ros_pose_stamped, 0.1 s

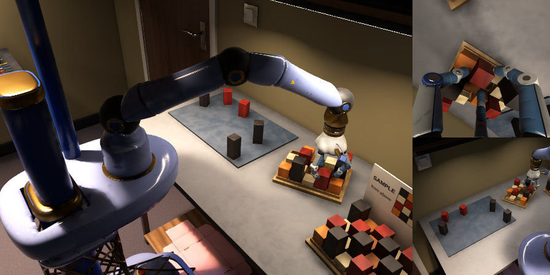R 565 -344 91, 1 -1 -100, -42 91 -1, 55, tips 0 -35 146, 31 18 147, -31 18 147. Base. Camera -239 -808 817, 49 67 -57, 80 -60 -2
pose: {position: {x: 0.5653, y: -0.3438, z: 0.0913}, orientation: {x: -0.217, y: 0.976, z: -0.004, w: 0.004}}
gripper: {position: 0.0548}
thumb: {thumb_x: 0.0000, thumb_y: -0.0345, thumb_z: 0.1459}
index: {index_x: 0.0312, index_y: 0.0175, index_z: 0.1465}
middle: {middle_x: -0.0314, middle_y: 0.0176, middle_z: 0.1466}
base: {forward: 0.0000, left: 0.0000, turn_left: 0.000}

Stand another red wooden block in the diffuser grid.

pose: {position: {x: 0.5686, y: -0.3326, z: 0.1180}, orientation: {x: -0.208, y: 0.978, z: -0.004, w: 0.004}}
gripper: {position: 0.0562}
thumb: {thumb_x: 0.0000, thumb_y: -0.0358, thumb_z: 0.1462}
index: {index_x: 0.0315, index_y: 0.0179, index_z: 0.1464}
middle: {middle_x: -0.0320, middle_y: 0.0182, middle_z: 0.1465}
base: {forward: 0.0000, left: 0.0002, turn_left: 0.000}
